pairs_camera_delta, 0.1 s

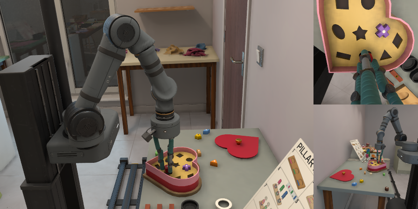R 39 225 1088, 6 92 38, 100 -3 -7, 22. Base. Camera 696, -6 -92 -38

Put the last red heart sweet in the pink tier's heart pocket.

position x=+1 y=+9 z=+4 rotation rx=+0.1 ry=+0.1 rz=-0.1 grip=-4 | base forward=+0 left=+0 turn_left=+0.0
